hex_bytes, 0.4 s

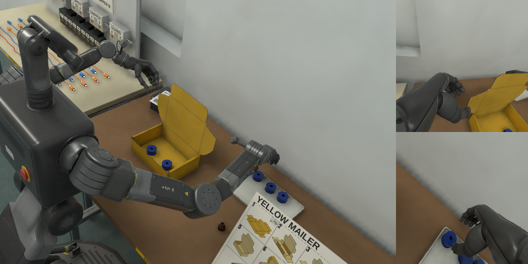R 382 1089 1084, 11 98 14, 60 -17 78, 54, tips 15 12 125, 21 81 126, 4 81 125, -12 82 122, -28 83 110. L -81 948 1360, 52 64 -57, -74 0 -67, 36, tips 15 -21 125, 21 -72 125, 4 -72 125, -13 -73 122, -27 -74 109. Base. Camera 1171, 8 66 75, 99 -12 0

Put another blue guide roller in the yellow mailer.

7FE7A09CA8008008006F68008008008008008008008008008008008008008008008008008008008008009F7800800800800800800800800800800800800800800800800800800
